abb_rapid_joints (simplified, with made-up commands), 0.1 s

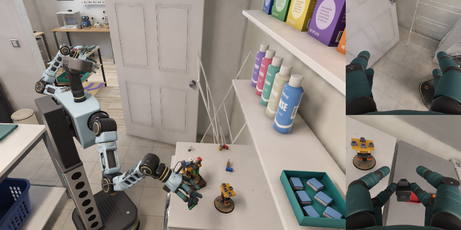R joints -22 34 89 111 39 -82 59, 184 -765 221, 46 -71 -53, -59 -69 41, 45, tips 19 -31 131, 19 30 131, -19 20 134, -19 -20 134. L joints 104 116 -48 121 -60 90 -93, 318 416 401, 71 -22 -66, -31 -95 -2, 112, tips 19 66 131, 19 -66 131, -19 -66 131, -19 66 131. Torso joints 680. Base. Camera -236 -1133 958, 54 64 -54, 76 -65 -1
T_ROB_R: MoveAbsJ [-22.1,34.1,89.4,111.5,39.1,-81.6,58.7], v10, fine, tool0;
T_ROB_R: g_MoveTo 44.9;
T_ROB_R: Set_thumb [18.7,-30.8,131.1];
T_ROB_R: Set_index [18.6,30.2,131.2];
T_ROB_R: Set_middle [-18.6,19.5,133.5];
T_ROB_R: Set_ring [-18.6,-19.6,133.6];
T_ROB_L: MoveAbsJ [103.5,116.1,-48.4,120.7,-59.9,89.6,-93.0], v10, fine, tool0;
T_ROB_L: g_MoveTo 111.7;
T_ROB_L: Set_thumb [18.6,66.1,131.0];
T_ROB_L: Set_index [18.6,-66.1,131.0];
T_ROB_L: Set_middle [-18.6,-66.1,131.0];
T_ROB_L: Set_ring [-18.6,66.1,131.0];
Set_torso [679.7];
Set_base [0.0,0.0,0.0];

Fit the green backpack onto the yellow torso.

T_ROB_R: MoveAbsJ [-13.4,33.2,83.6,103.9,48.4,-68.2,54.3], v400, fine, tool0;
T_ROB_R: g_MoveTo 45.1;
T_ROB_R: Set_thumb [18.7,-31.0,131.1];
T_ROB_R: Set_middle [-18.6,4.6,129.1];
T_ROB_R: Set_ring [-18.6,-4.7,129.2];
Set_base [-0.1,0.0,0.0];
